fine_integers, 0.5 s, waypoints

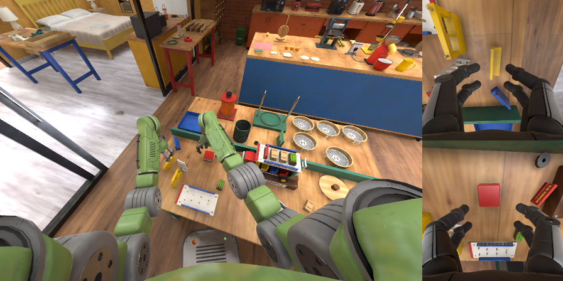R 558 -36 118, -1 0 -100, -33 -94 1, 83, tips 18 -50 147, 18 50 147, -18 50 147, -18 -50 147. L 546 222 129, 0 0 -100, 46 89 -1, 44, tips 18 30 146, 18 -30 146, -18 -30 146, -18 30 146. Base. Camera 110 -6 827, 60 -6 -80, -9 -100 0
55829,-3617,11837,30895,-5293,-183,8305,1842,-4954,14673,1842,4951,14667,-1842,4953,14667,-1842,-4954,14667,54605,22216,12940,-7503,-30469,67,4445,1842,3019,14647,1842,-3026,14615,-1842,-3025,14615,-1842,3026,14615,0,0,0

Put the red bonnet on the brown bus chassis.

57310,-2867,11084,30969,-5309,-14,8348,1842,-4900,14671,1842,4935,14640,-1842,4936,14640,-1842,-4936,14640,54360,22179,11999,-7515,-30492,54,4462,1842,3043,14652,1842,-3031,14605,-1842,-3030,14605,-1842,3032,14605,-21,2,-1
